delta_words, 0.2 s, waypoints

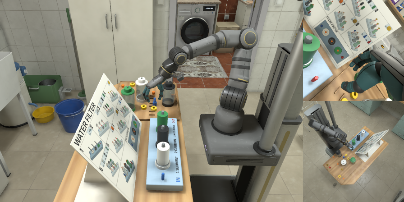R 11 554 870, 1 100 0, -97 1 -23, 39, tips 13 14 104, 20 66 105, 5 65 106. Base. Camera 684, 0 55 84, 100 0 0

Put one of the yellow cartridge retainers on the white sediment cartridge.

R left 17 down 20 away 37 cw 21 open 1t500499500i500500500m500500500 B500499500
